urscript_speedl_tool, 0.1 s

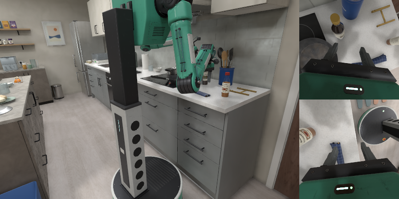R 366 277 1084, 1 100 1, -85 1 -52, 66. L 415 167 1444, 52 85 4, 6 1 -100, 64. Base. Camera 414, -2 34 94, 100 5 0

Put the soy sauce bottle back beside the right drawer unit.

speedl(in_tool([0.000, 0.000, 0.000, 0.00, 0.00, 0.00]), a=5) # right
rq_move(101) # right
speedl(in_tool([0.193, -0.105, 0.102, 0.30, 0.11, -0.53]), a=5) # left
rq_move(107) # left
set_base([0.000, 0.000, 0.00])
